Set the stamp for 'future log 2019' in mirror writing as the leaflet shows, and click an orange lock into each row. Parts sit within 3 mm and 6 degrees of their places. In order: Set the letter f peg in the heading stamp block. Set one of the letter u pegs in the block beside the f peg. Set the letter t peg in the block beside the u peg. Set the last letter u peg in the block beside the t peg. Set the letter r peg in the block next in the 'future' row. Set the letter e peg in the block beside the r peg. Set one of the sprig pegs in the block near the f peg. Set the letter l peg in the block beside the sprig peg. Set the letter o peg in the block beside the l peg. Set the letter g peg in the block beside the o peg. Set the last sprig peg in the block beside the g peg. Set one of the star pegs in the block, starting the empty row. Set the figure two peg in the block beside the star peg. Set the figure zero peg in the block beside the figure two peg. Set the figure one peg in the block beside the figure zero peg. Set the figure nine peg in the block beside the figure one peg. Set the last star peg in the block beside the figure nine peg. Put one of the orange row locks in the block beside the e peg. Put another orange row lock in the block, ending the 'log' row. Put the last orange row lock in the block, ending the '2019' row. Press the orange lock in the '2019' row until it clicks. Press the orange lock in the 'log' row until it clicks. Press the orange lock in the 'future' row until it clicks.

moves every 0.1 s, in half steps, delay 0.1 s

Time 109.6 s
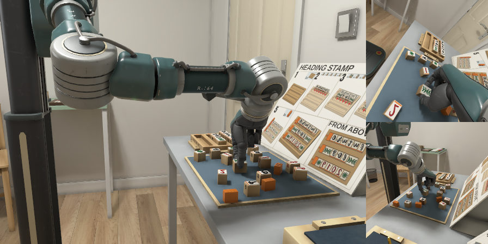C511 R536554412500600500501500600010t515530624i515565625m506544569r490541561l479540555e462501365

R496458503498502500500
R496458511500506500500m500500497r500501497l500501498
R494466522502512500500
R492476540502520500500m500500497r500501498l500501498
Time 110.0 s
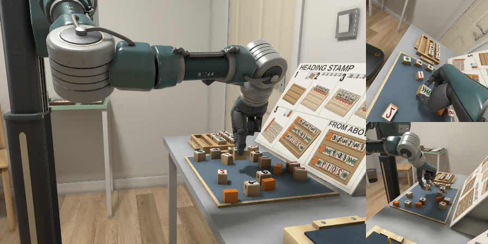C511 R535546414500600500505500600010t515530624i515565625m506544565r490541558l478541552e461499363

R491480559504530499500
R487488580504544499500
R482494597506554499500t501520494m500501499r500501499
R480494608507556497500
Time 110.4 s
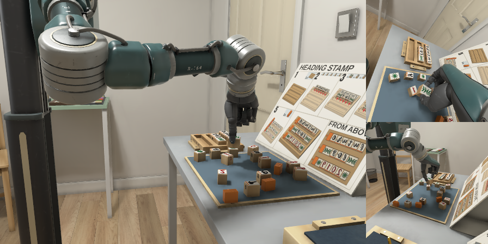C511 R533543433501600504540496592010t515530624i515565625m506544563r490542556l478541551e458500363

R483494609507558497500
R483496609507558495500e495566546
R481496610507558495500e495586570
R481496610505558495500e498596594
